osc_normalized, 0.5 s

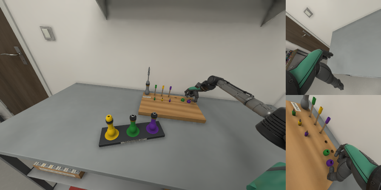R 588 -591 50, 0 1 -100, 100 0 0, 23, tips 16 21 107, 16 73 108, 6 43 74, -10 40 66, -21 39 59. L 507 329 287, 0 0 -100, -100 0 0, 96, tips 15 12 123, 21 -106 124, 4 -106 125, -13 -107 122, -28 -104 102. Base. Head -20 23. Camera 155 -33 434, 79 -32 -52, -35 -94 5

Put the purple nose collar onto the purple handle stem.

[-0.001, -0.007, -0.035, 0.000, 0.000, 0.000, 0.52, 0.000, 0.000, 0.000, 0.000, 0.000, 0.000, 0.000, 0.000, 0.000, 0.000, 0.000, 0.000, 0.000, 0.000, 0.000, 0.000, 0.000, 0.000, 0.000, 0.000, 0.000, -1.00, 0.000, 0.000, 0.000, 0.000, 0.000, 0.000, 0.000, 0.000, 0.000, 0.000, 0.000, 0.000, 0.000, 0.000, 0.000, 0.000, 0.000, 0.000, 0.000, 0.000]
